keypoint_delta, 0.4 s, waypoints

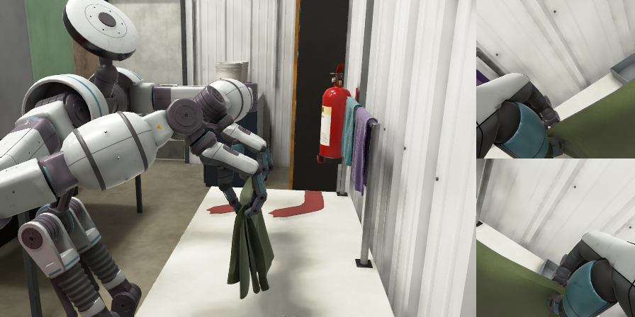R 13 373 937, 9 100 -1, 99 -9 -13, 3, tips 22 50 151, 30 74 154, 6 73 154. L 42 378 1168, 8 100 0, -99 8 13, 4, tips 22 -50 151, 30 -74 154, 6 -74 153. Base. Camera 1502, 0 26 97, 100 0 0

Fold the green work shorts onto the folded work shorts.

R501498499503500501495501503t503526488i500480492m500491495 L502498501502500497493501499t502477489i500519492m501507496 B500500500
